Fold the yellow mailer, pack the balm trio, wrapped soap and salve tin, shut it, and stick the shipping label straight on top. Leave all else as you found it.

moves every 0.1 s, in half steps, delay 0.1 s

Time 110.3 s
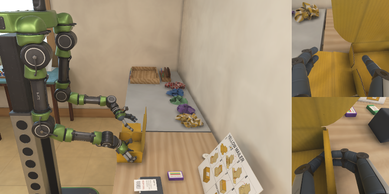C523 R491723521571566475487478403011t500459648i512488626m488486629e372651498 L483703600579560491484507402111t500565646i512437646m488436647e358650608

L503494631521546494500
L503494631520546496500
L503494631520546496500
L507498619516544490500
L512508595511540481500
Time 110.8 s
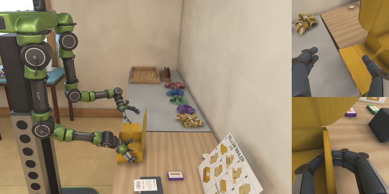C523 R491723521571566475487478403011t500459648i512488626m488486629e372651498 L483702627576560474453522415111t500565646i512436646m488436647e375651610

L516518572505536471500
L521524557501534465500
L519538543500528469500
L515560529501518480500
L510564498500508491500
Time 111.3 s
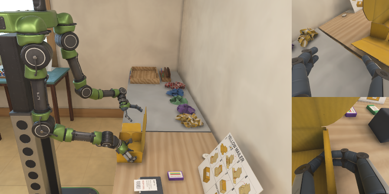C523 R491723521571566476487478403011t500459648i512488626m488486629e371651498 L487707641578545456439536429111t500565646i512436646m488436647e391649623

L505548458
L502510428499496506500
L500468418497488516500
L497444428494480526500
L494444439491476531500
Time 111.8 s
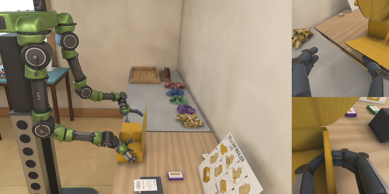C523 R491723521571566476487478403011t500459648i512488626m488486629e372651498 L488711631577547457440533428111t500565646i512436646m488436647e391649622

L491454451491474533500
L492464458491474533500
L491470460491474533500
L490474462492474534500
L490478462492474534500
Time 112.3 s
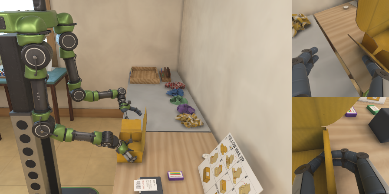C523 R491723521571566476487478403011t500459648i512488626m488486629e372651498 L486703622571563468449515415111t500565646i512436646m488436647e382651614

L487480463492474534500
L487482463492474534500t500501500
L487484463492474534500
L485484462492472534500
L484484459494468530500
